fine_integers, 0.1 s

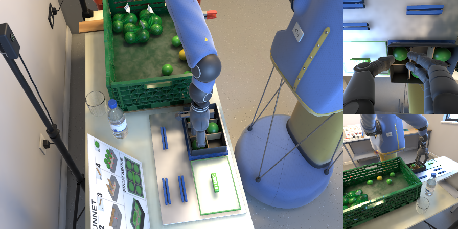R 590 88 95, 2 5 -100, -27 -96 -5, 30, tips 0 -27 177, 15 26 178, -15 25 178. Camera 881 712 1250, -17 -54 -83, -94 34 -3
58953,8820,9493,-30595,4234,-137,2999,0,-2688,17703,1517,2583,17808,-1517,2538,17827

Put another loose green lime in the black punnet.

58841,8059,11076,-30554,4500,-259,4642,0,-3888,17703,1517,3783,17808,-1517,3738,17827
